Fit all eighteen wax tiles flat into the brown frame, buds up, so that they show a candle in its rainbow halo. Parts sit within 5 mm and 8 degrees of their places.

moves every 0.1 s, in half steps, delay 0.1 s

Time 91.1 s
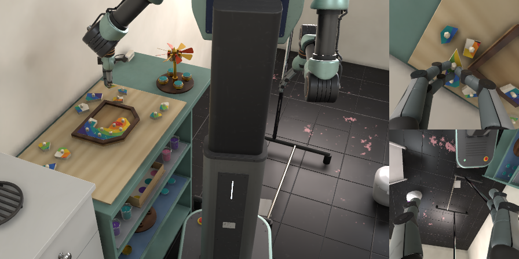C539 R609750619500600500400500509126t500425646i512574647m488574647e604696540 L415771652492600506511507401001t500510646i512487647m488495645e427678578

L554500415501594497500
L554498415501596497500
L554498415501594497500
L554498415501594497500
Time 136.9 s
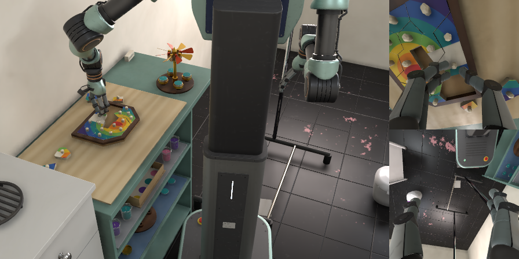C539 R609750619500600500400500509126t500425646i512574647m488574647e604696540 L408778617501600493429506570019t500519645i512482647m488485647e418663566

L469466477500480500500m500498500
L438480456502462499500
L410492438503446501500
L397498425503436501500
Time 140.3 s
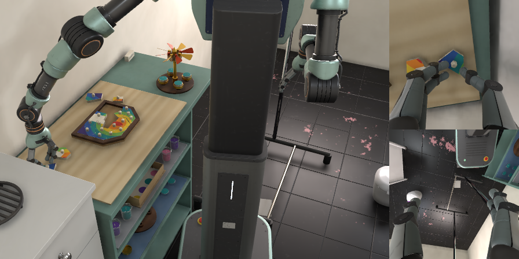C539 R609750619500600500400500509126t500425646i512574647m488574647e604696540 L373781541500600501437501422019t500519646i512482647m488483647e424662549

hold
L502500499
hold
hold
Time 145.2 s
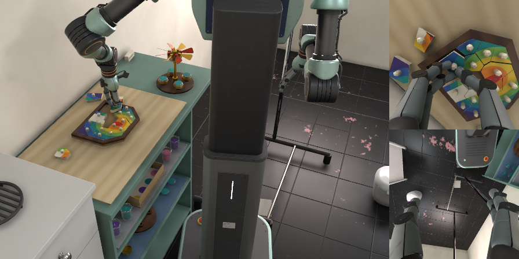C539 R609750619500600500400500509126t500425646i512574647m488574647e604696540 L421777627500600507555505417002t500510646i512488648m488494646e421667563

L503506501500510500500
L503512501
L504514500
L504510500
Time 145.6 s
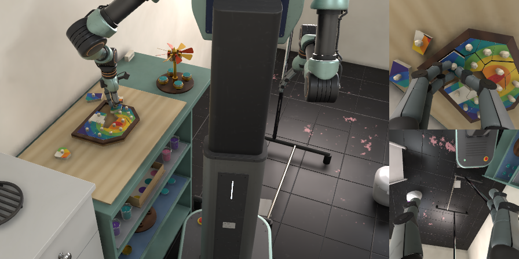C539 R609750619500600500400500509126t500425646i512574647m488574647e604696540 L422779627501600507550505414002t500510646i512488647m488494646e423670563

L507506500
L504504500
hold
hold
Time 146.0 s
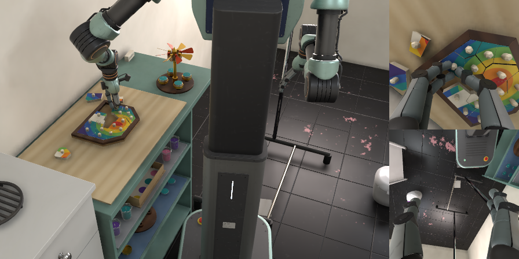C539 R609750619500600500400500509126t500425646i512574647m488574647e604696540 L422781627501600507550505414002t500510646i512488647m488494646e425671562

hold
L502500499t500498500i500504499
L502502499t500499500i500501500
Lt500501500i500499500m500499500
Lt500503500i500497500m500497500
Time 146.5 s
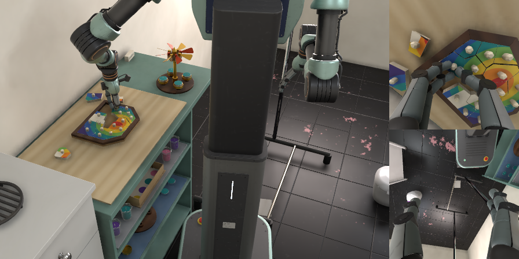C539 R609750619500600500400500509126t500425646i512574647m488574647e604696540 L422781627501600507550505414003t500511646i512487648m488494646e425672562

L500498500t500504500i500496500m500495500
L500494500t500507500i500494499m500492500
L502478499t500509500i500496499m500491501
L500464500t500505500i500498499
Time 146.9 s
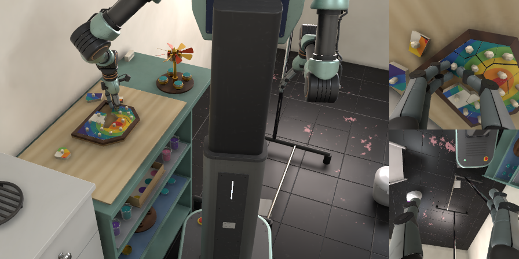C539 R609750619500600500400500509126t500425646i512574647m488574647e604696540 L422781627501600507550505414013t500516646i512483647m488489646e424670562

L489460509500502500500
L474466523498504501500
L447480547497508502500t500499500
L422492569496512500500m500499500
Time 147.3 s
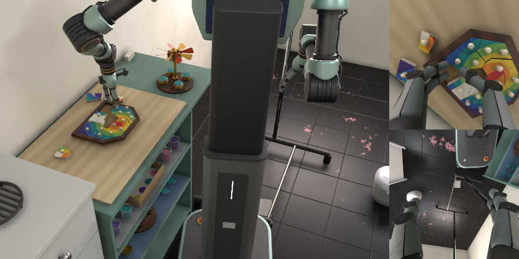C539 R609750619500600500400500509126t500425646i512574647m488574647e604696540 L418773630500600506548505413019t500519646i512482647m488483647e419665567

L409498582496514500500i500501500
L408500583494516501500
L421504570494514501500
L442508550497510502500
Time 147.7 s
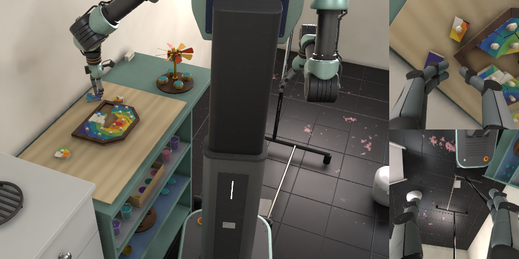C539 R609750619500600500400500509126t500425646i512574647m488574647e604696540 L400774646501600502539501408019t500518646i512483647m488483647e424675584

L464512529498506504500
L482516516
L495514503
L500508500
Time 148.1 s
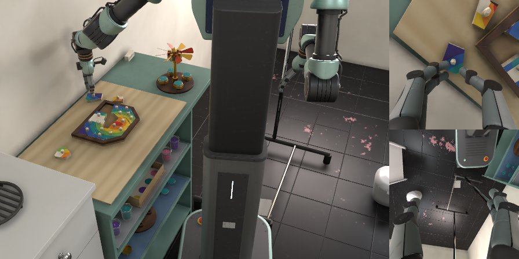C539 R609750619500600500400500509126t500425646i512574647m488574647e604696540 L393777653500600500536500407018t500518646i512483647m488483647e428678594

L501502497
hold
hold
hold
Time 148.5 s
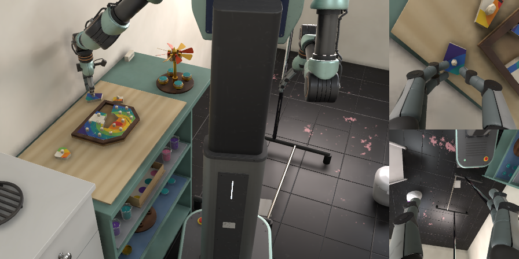C539 R609750619500600500400500509126t500425646i512574647m488574647e604696540 L393778652500600500536500407018t500518646i512483647m488483647e429679594

L502510499
L502522499
L503522498
L502514499
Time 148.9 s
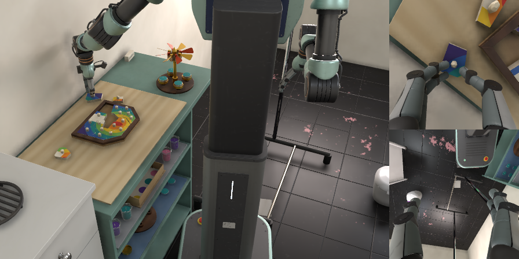C539 R609750619500600500400500509126t500425646i512574647m488574647e604696540 L393781652500600500536500407018t500518646i512483647m488483647e431680597

L502506499
hold
hold
L503498498t500495500i500504500m500504500
L503500498t500494500i500505500m500505500
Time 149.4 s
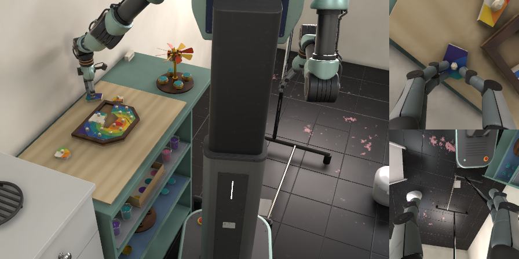C539 R609750619500600500400500509126t500425646i512574647m488574647e604696540 L393783652500600500536500407017t500518646i512483647m488483647e432681598

Lt500494500i500505500m500505500
Lt500494500i500505500m500505500
Lt500494500i500505500m500505500
L501492497t500499500i500501500m500505500
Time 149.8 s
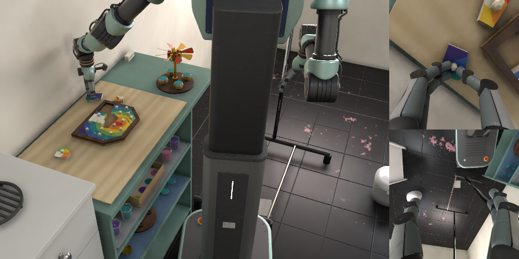C539 R609750619500600500400500509126t500425646i512574647m488574647e604696540 L393783652500600500536500407006t500511646i512488647m488489647e432681598

L501480497t500500499m500505500
L501466497m500505500
L506458491500490500500t500494498i500505498m500502499
L515456482502476499500t500493498
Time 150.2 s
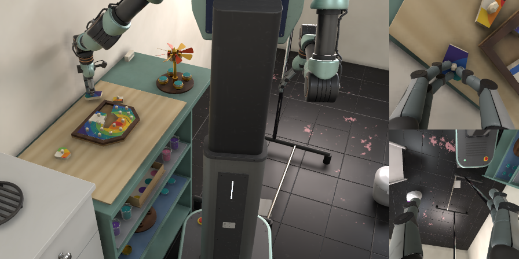C539 R609750619500600500400500509126t500425646i512574647m488574647e604696540 L393777652499600500538500408003t500511646i512488647m488494647e428678593

L529460463503452498500
L541468449504432500500t500496499
L549480442504420500500
L549490442504418500500
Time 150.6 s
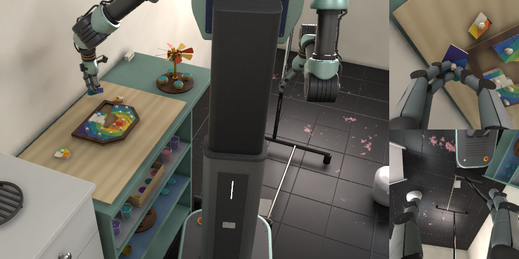C539 R609750619500600500400500509126t500425646i512574647m488574647e604696540 L400771643499600502572503431002t500509646i512487647m488494646e420670578

L551496441504416500500
L549498442504416500500
L545502447503424501500
L538508455503436501500
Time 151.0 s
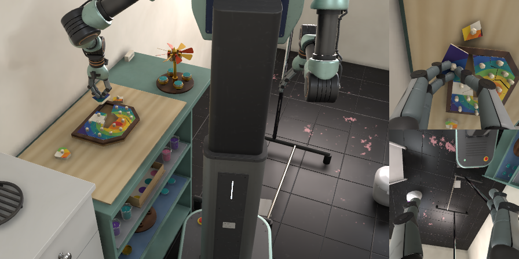C539 R609750619500600500400500509126t500425646i512574647m488574647e604696540 L410772632496600504598504481002t500509646i512487647m488494646e416662569

L528516469501454502500
L516522481500472500500
L507522493500486500500
L503516498
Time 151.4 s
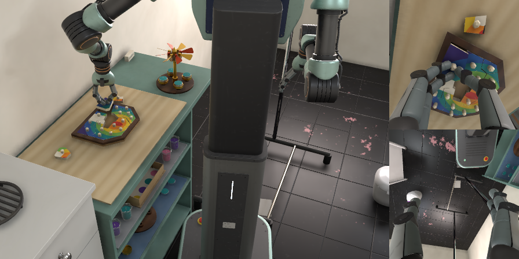C539 R609750619500600500400500509126t500425646i512574647m488574647e604696540 L413776627495600503600505504002t500509646i512487647m488494646e419665565

hold
L502500499
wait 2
L503500501501496502500
L504502502501494502500
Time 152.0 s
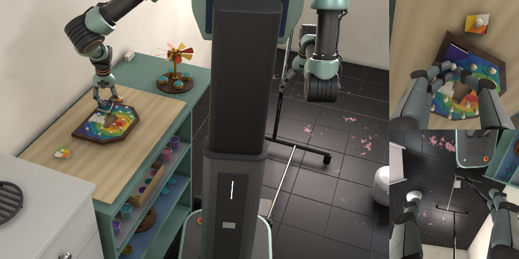C539 R609750619500600500400500509126t500425646i512574647m488574647e604696540 L413777627495600503600505505002t500509646i512487647m488494646e421667565

L503502501500494500500
L502502499
hold
hold
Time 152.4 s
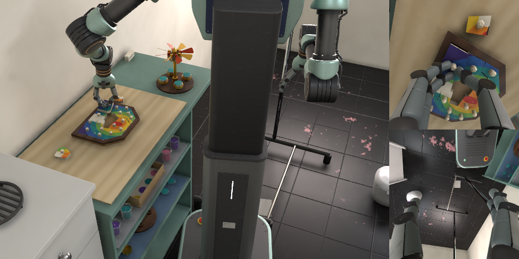C539 R609750619500600500400500509126t500425646i512574647m488574647e604696540 L414778628494600503600505508002t500509646i512487647m488494646e421668565

hold
L503502501
L503508501499500503500
L503510501
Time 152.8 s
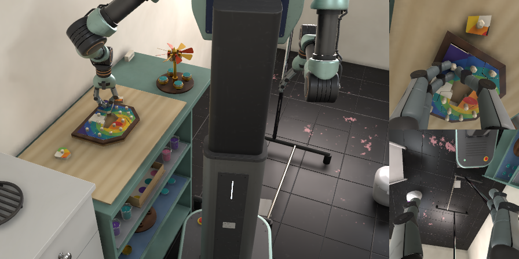C539 R609750619500600500400500509126t500425646i512574647m488574647e604696540 L414779628494600503600506508002t500509646i512487647m488494646e422670565

L500508500
L500506500
L501504502
hold
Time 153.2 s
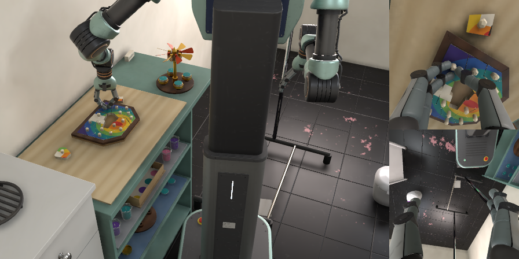C539 R609750619500600500400500509126t500425646i512574647m488574647e604696540 L414781628493600503599506508002t500509646i512487647m488494646e424672565

hold
L501498497
hold
Lt500498499i500505499
L502500499t500499500i500502500
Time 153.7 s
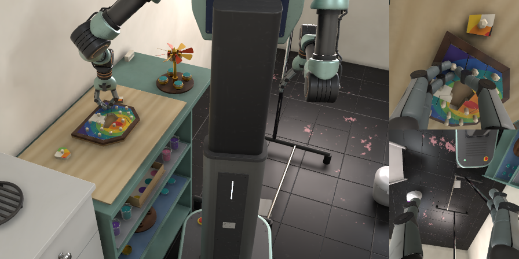C539 R609750619500600500400500509126t500425646i512574647m488574647e604696540 L413781628493600503599506508002t500509646i512487647m488494646e424672565

L502502499t500501500i500499500m500499500
Lt500502500i500498500m500497500
Lt500504500i500496499m500496500
L502498499t500505500i500496499m500495500
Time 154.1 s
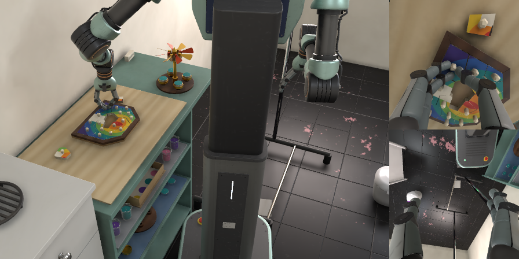C539 R609750619500600500400500509126t500425646i512574647m488574647e604696540 L414781628493600503599506508004t500510646i512485648m488493646e424672565

L502492499t500510500i500494499m500492500
L500478500t500510500i500498500m500492501
L502464503500502500500t500505500
L513462525497518499500t500501500
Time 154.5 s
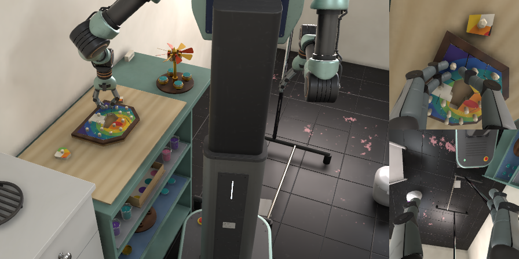C539 R609750619500600500400500509126t500425646i512574647m488574647e604696540 L413779628493600503599507508019t500519646i512481647m488485646e422668565

L523468549492536498500i500501500
L533484581486556499500t500499500
L538500596484568501500
L535512577488554500500
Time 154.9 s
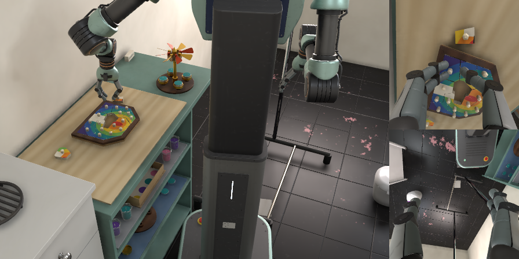C539 R609750619500600500400500509126t500425646i512574647m488574647e604696540 L418774640494600498598505478020t500519645i512482647m488483647e428678574

L521516541494530501500
L508514514497514502500
L503508501
L501504494
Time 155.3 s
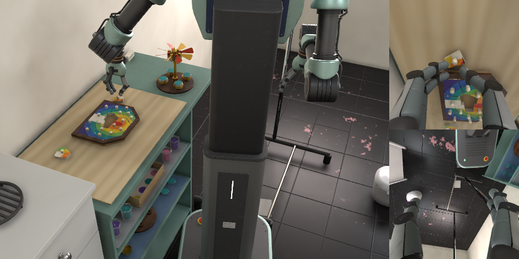C539 R609750620500600500400500509126t500425646i512574647m488574647e604696540 L422777648493600494591504459019t500519645i512482647m488483647e434684580

hold
hold
L500498500
hold
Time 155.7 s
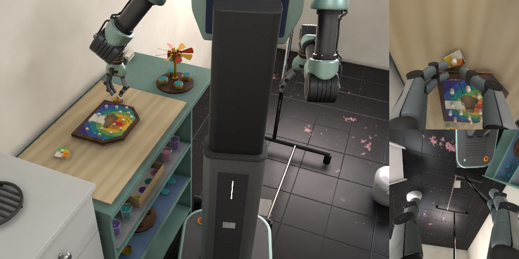C539 R609750619500600500400500509126t500425646i512574647m488574647e604696540 L422778648493600495591504459019t500519645i512482647m488483647e434685580

hold
L501510497
L502522499
L502524499
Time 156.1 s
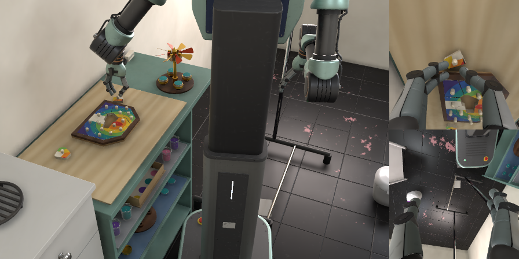C539 R609750619500600500400500509126t500425646i512574647m488574647e604696540 L421779648493600494591504459019t500519645i512482647m488483647e436686581

L502516499
hold
L502500499
hold
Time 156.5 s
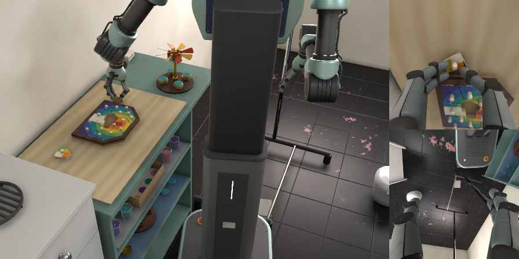C539 R609750619500600500400500509126t500425646i512574647m488574647e604696540 L421782648493600495591504459019t500519645i512482647m488483647e437687581

hold
L502500499t500495500i500506500m500505500
hold
Lt500495500i500506500m500505500
Lt500495500i500506500m500505500
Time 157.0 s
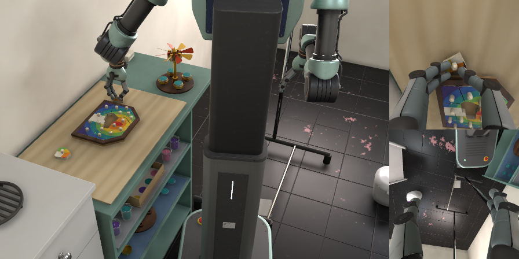C539 R609750619500600500400500509126t500425646i512574647m488574647e604696540 L421783648493600495591504459010t500514645i512487647m488487647e437687582

Lt500495500i500506500m500505500
L502494499t500497500i500503500m500505500
L502480499t500501500i500501499m500506500
L501468497500498500500t500497499i500504498m500501499
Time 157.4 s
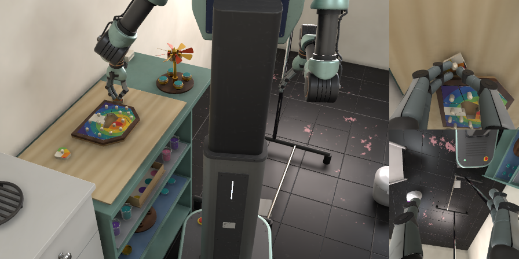C539 R609750619500600500400500509126t500425646i512574647m488574647e604696540 L422781648493600495591504459005t500513646i512488648m488492647e437686581

L498458485501488502500t500495498i500506498m500501499
L501456467503472501500
L500460434503446501500
L500470408503424501500
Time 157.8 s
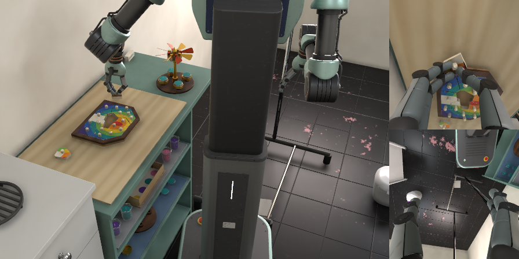C539 R609750619500600500400500509126t500425646i512574647m488574647e604696540 L421773641493600495597506478003t500512646i512489648m488493646e428678574

L498482393502412503500
L499492391502406503500
L499498388502402503500
L500500392500406504500
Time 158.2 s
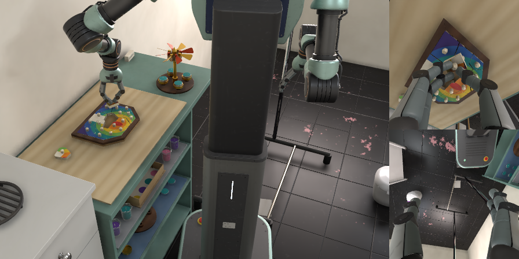C539 R609750619500600500400500509126t500425646i512574647m488574647e604696540 L421771619495600493591508541003t500511646i512489648m488493646e417661564

L498504409499420503500
L499512430499438503500
L500520458499462503500
L501524476498480501500
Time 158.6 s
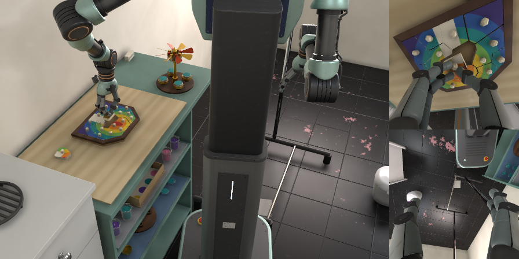C539 R609750619500600500400500509126t500425646i512574647m488574647e604696540 L420774604496599490564510576003t500511646i512489648m488493646e415655560

L502518492500492500500
L502510499
L500504500
L502500499498500501500
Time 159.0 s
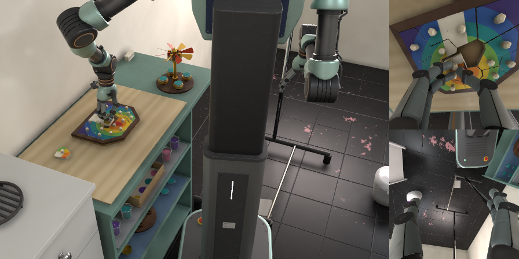C539 R609750619500600500400500509126t500425646i512574647m488574647e604696540 L420777603497599490561510579003t500511646i512489648m488493646e418658557

hold
hold
hold
L499500498502506499500
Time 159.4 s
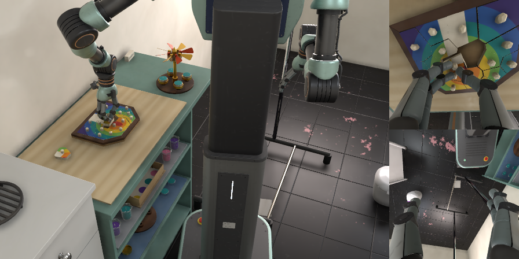C539 R609750619500600500400500509126t500425646i512574647m488574647e604696540 L420777603497599490561510579003t500511646i512489648m488493646e418659557

L499500498501512497500
L498502497
L500502500500504500500
hold
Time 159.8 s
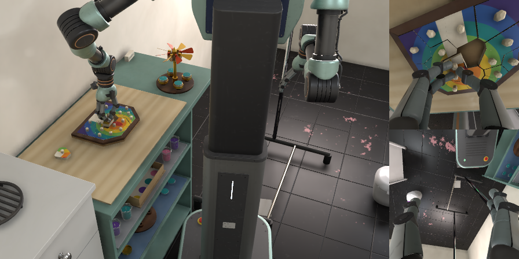C539 R609750619500600500400500509126t500425646i512574647m488574647e604696540 L420778603497599490565509575003t500511646i512489648m488493646e418659557

hold
L502498499
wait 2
L502504499
L501508497
L499510491
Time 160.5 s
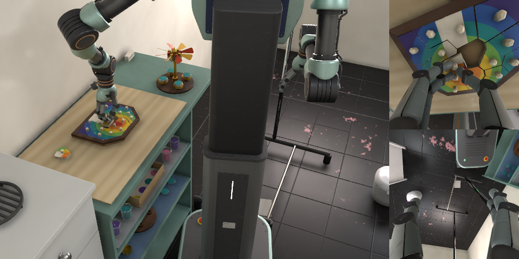C539 R609750619500600500400500509126t500425646i512574647m488574647e604696540 L420779603497599490565509575003t500511646i512489648m488493646e419660557

L498508485500502500500
L499506487
L500504496
hold
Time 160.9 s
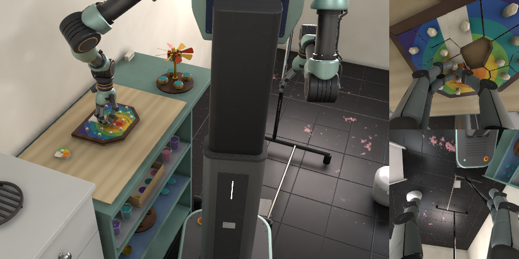C539 R609750619500600500400500509126t500425646i512574647m488574647e604696540 L419780600497599490566509575003t500511646i512489648m488493646e420661556

L503500501
hold
L502498499
Lt500498499i500505498
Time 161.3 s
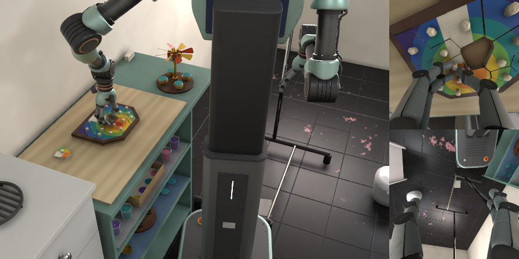C539 R609750619500600500400500509126t500425646i512574647m488574647e604696540 L419781601497599490566509575003t500511646i512489648m488493646e420662555

L502500499t500499500i500502500
Lt500501500i500499500m500499500
Lt500502500i500498500m500497500
Lt500504500i500496500m500496500
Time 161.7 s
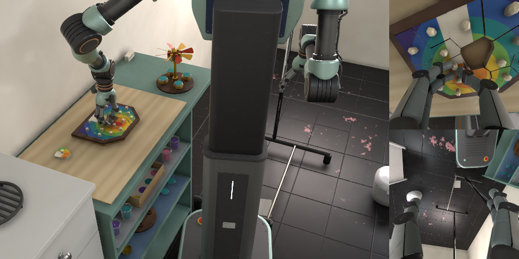C539 R609750619500600500400500509126t500425646i512574647m488574647e604696540 L419781601497599490566509575005t500513646i512488648m488493646e420662555

Lt500505500i500495500m500495500
L500494500t500506500i500494499m500492500
L500478500t500506500i500496499
L499464498500498500500t500503500i500498499m500494501
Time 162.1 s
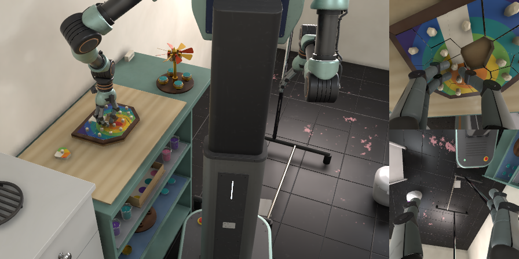C539 R609750619500600500400500509126t500425646i512574647m488574647e604696540 L419779601497599490566509575017t500519646i512482647m488486646e419660556

L486462492499488498500
L466470483499474498500t500499500i500501500
L435482467498450497500
L411492451497430495500
